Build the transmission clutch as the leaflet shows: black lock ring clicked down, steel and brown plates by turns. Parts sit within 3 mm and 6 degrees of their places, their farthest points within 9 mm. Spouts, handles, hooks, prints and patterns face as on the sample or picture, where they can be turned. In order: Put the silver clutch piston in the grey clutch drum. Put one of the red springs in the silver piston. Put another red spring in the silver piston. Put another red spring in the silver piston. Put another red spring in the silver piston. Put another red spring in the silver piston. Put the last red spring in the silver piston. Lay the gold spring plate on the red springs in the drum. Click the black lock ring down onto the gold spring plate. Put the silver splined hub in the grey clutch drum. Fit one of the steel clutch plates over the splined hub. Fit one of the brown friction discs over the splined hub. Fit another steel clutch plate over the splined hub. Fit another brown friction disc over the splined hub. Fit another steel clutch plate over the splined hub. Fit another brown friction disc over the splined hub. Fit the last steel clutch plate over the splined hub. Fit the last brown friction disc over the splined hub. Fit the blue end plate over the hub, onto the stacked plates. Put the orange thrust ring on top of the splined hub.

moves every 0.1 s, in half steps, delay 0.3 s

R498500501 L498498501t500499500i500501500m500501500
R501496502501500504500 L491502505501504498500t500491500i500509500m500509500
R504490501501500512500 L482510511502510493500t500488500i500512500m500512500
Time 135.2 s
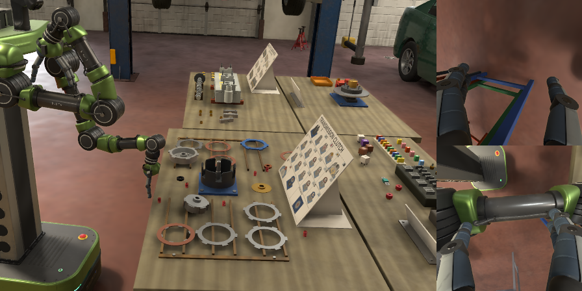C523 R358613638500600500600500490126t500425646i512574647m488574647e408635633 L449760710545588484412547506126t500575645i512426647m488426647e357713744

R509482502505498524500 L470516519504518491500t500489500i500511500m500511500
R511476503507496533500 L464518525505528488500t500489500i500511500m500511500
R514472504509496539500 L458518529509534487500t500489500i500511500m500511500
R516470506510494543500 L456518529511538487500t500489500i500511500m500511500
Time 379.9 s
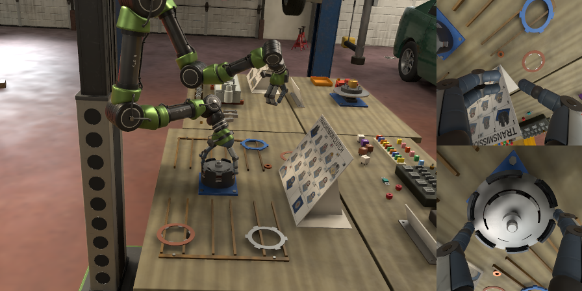C523 R515688634499600496416501554126t500431645i512577644m488604628e431625595 L569640691500600500563501578026t500522629i512479631m488479630e483617703

hold
hold
hold
Rt500496501i500512494
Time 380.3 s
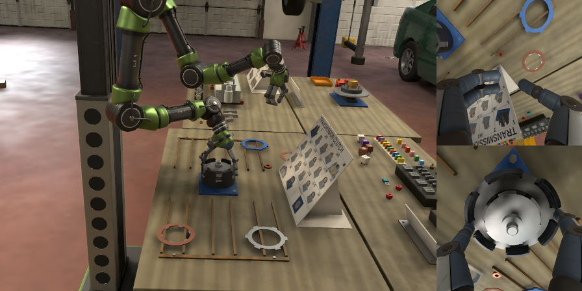C523 R515690634499600496416501554126t500431645i512577644m488604628e431625596 L569640691500600500563501578026t500522629i512479631m488479630e483617703

Rt500501503i500518490
Rt500503504i500518490
Rt500494499i500511493
Rt500487495i500499501
Rt500483492i500494504
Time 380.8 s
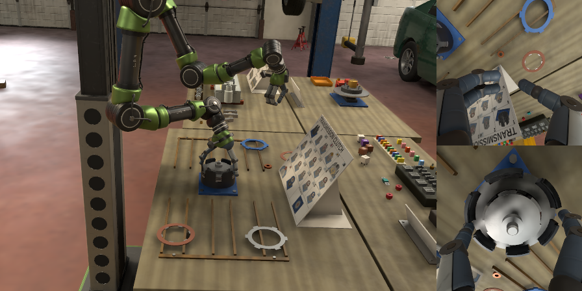C523 R515690634499600496416501554126t500430647i512589638m488604628e431625596 L569640691500600500563501578026t500522629i512479631m488479630e483617703

Rt500493496i500493505
Rt500501500
hold
Ri500499501
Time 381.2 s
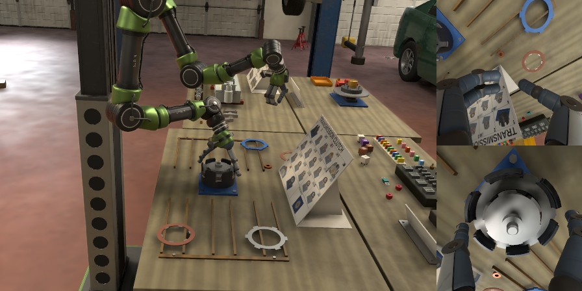C523 R515689634499600496416501554126t500418643i512591637m488604628e431625596 L569640691500600500563501578026t500522629i512479631m488479630e483617703

Rt500502501
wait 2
R498468499500502500500
R500440492500508500500
R506430457500520500500
R512442418500532500500
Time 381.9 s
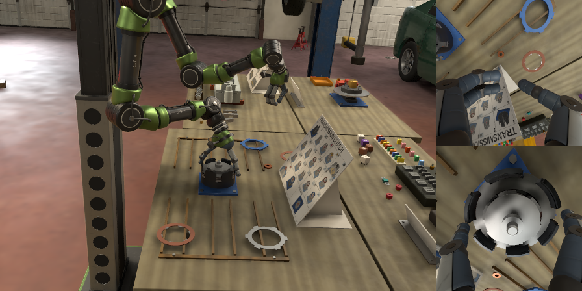C523 R515690634499600496416501554126t500422644i512588640m488604628e431625596 L569640691500600500563501578026t500522629i512479631m488479630e483617703

R517468387499540498500
R521492371499544498500
R517510364499546498500
R510518362499546498500
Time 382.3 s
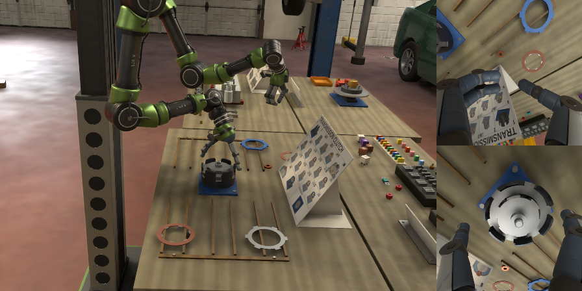C523 R516680628498600496422501562126t500422644i512588640m488604628e429625596 L569640691500600499563501578026t500522629i512479631m488479630e483617703

R494520362499546498500
R478522365499546498500
R460522368499546498500
R446522372498546499500
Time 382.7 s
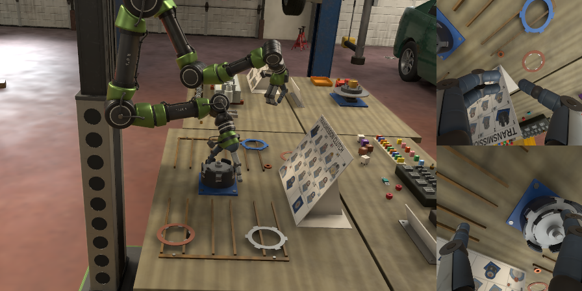C523 R519680606498600498441501581126t500422644i512588640m488604628e426625601 L569640691500600500563501578026t500522629i512479631m488479630e483617703

R433520376498546499500
R423518383498546499500
R414518388499546498500
R409518393499546498500
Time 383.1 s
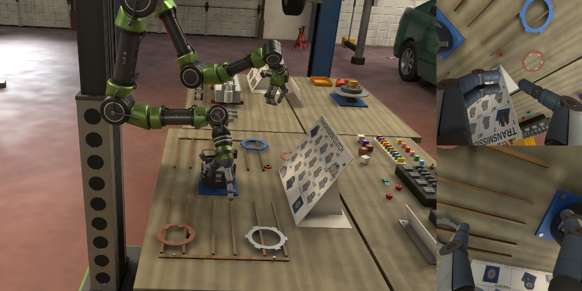C523 R514683583498600499465500594126t500422644i512588640m488604628e423624608 L569640691500600500563501578026t500522629i512479631m488479630e483617703

R407518396498546499500
R406520398498546499500
R412522405498542501500
R422524416498538501500
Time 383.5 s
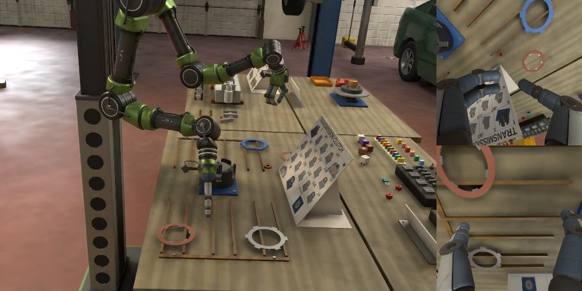C523 R501687563499600500491500600126t500422644i512588640m488604628e422623617 L569640691500600500563501578026t500522629i512479631m488479630e483617703

R442526437498528501500
R462526461498520501500
R479518479498512501500
hold
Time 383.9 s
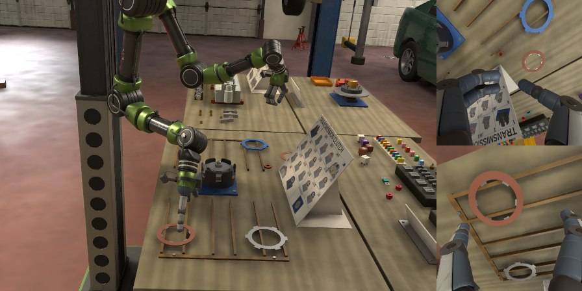C523 R486690547500600501517499599126t500422644i512588640m488604628e427623623 L569640691500600500563501578026t500522629i512479631m488479630e483616703

R496504499
hold
hold
hold
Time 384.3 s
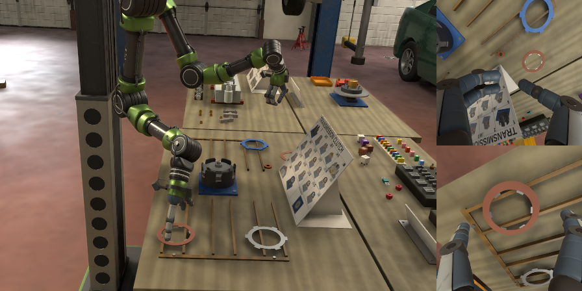C523 R481694541500600500526500597126t500422644i512588640m488604628e430624623 L570640690500600500563501578026t500522629i512479631m488479630e483616703

hold
R498498501t500507501i500493504
hold
Rt500505501
hold
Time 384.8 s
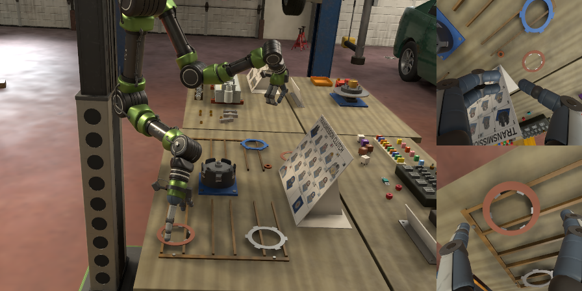C523 R481694541500600500526500597126t500422644i512588640m488604628e430624623 L569640691500600500563501578026t500522629i512479631m488479630e483617703

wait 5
R500516500
R502532501
R502542501
R502540501
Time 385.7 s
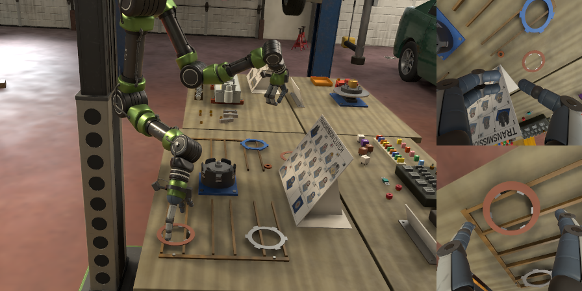C523 R481694541500600500526500597126t500428646i512581643m488604628e430624623 L569640691500600500563501578026t500522629i512479631m488479630e483616703

R500534500
R500524500
R498514501
hold
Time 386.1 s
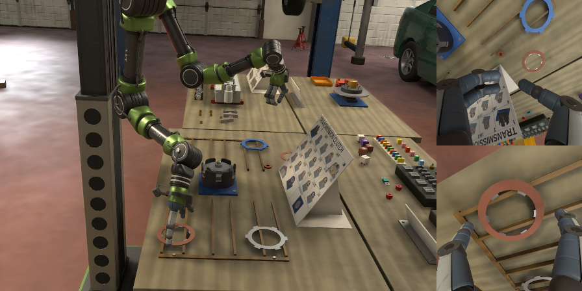C523 R482700541500600500526500597126t500428646i512581643m488604628e431624622 L569640691500600500563501578026t500522629i512479631m488479630e483617703

Ri500498501
R499502502500500500500i500497502
Ri500496502
Ri500495503
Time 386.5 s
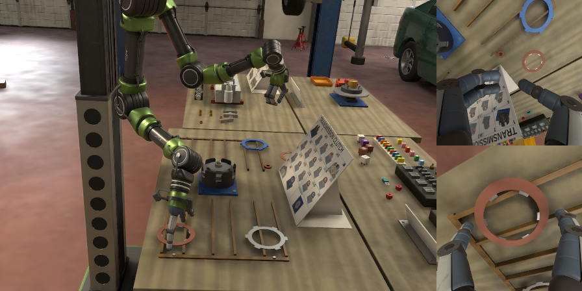C523 R482703541500600500526500597126t500428646i512582643m488604628e432625621 L569640691500600500563501578026t500522629i512479631m488479630e483616703

Rt500507500i500495503
Ri500494502
Rt500507500
Rt500505500
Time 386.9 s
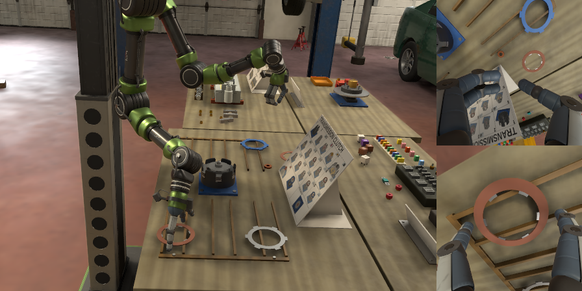C523 R482703541500600501526499597126t500428646i512581644m488604628e432625621 L569640691500600500563501578026t500522629i512479631m488479630e483616703

hold
Rt500503500
hold
hold
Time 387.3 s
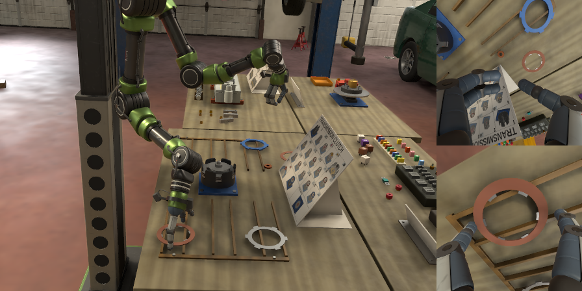C523 R482703541500600501526499597126t500436646i512581643m488604628e432625621 L569640691500600500563501578026t500522629i512479631m488479630e483616703

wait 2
R496500501t500499500
R496496501
R496494501
R498490501i500494502
R498486501
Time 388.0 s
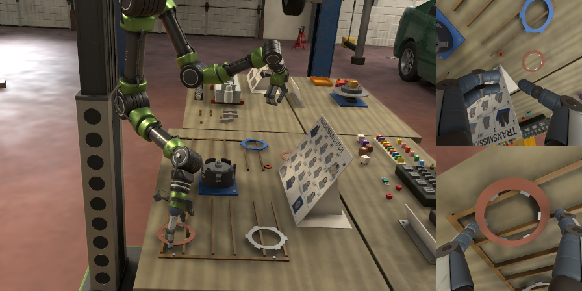C523 R482703541500600501526499597126t500438646i512581643m488604628e432625621 L569640691500600500563501578026t500522629i512479631m488479630e483616703

R498482501
R498478501
R498478501
R498482501
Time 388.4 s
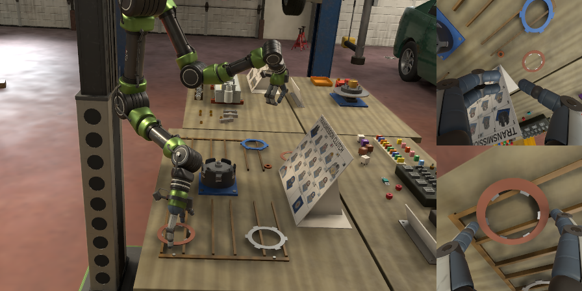C523 R482702541500600500526500597126t500438646i512575645m488604628e432625621 L569640690500600500563501578026t500522629i512479631m488479630e483617703

hold
R498494501
hold
hold
